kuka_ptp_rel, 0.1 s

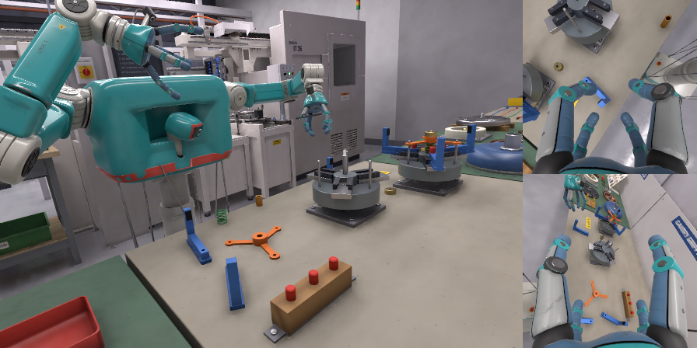R joints 65 41 -8 133 82 -87 127, 368 -79 399, 40 79 -46, 85 -51 -15, 126, tips 0 -73 123, 72 0 123, 0 72 123, -72 0 123. L joints -13 88 26 128 -79 72 -72, 350 392 186, 35 -33 -88, -31 -92 23, 62, tips 0 42 123, 33 0 123, 0 -33 123, -33 0 123. Torso joints 452. Base. Camera 979 -413 330, -73 62 -27, 66 74 -9

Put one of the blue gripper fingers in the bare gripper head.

R: PTP_REL {A1 -0.09, A2 0.02, A3 0.05, A4 -0.03, A5 0.03, A6 0.02, A7 -0.09}
L: PTP_REL {A1 5.27, A2 5.75, A3 -9.29, A4 -0.23, A5 -0.34, A6 -3.45, A7 1.83}
L: GRIP(47.5)
L: SET_thumb({thumb_x 0.0, thumb_y -2.4, thumb_z 0.0})
L: SET_index({index_x -2.3, index_y 0.0, index_z 0.0})
L: SET_middle({middle_x 0.0, middle_y 2.3, middle_z 0.0})
L: SET_ring({ring_x 2.3, ring_y 0.0, ring_z 0.0})
